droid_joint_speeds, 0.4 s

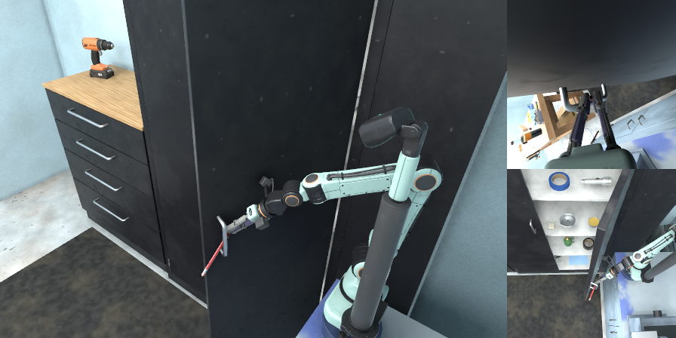R joints -22 -16 9 131 4 20 60, 307 160 229, 66 27 -70, -31 -76 -58, 6. Camera -143 698 878, 49 -67 -55, -80 -60 2

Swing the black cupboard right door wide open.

[-0.28, -0.44, 0.03, 0.17, -0.10, 0.34, -0.08, 1.00]
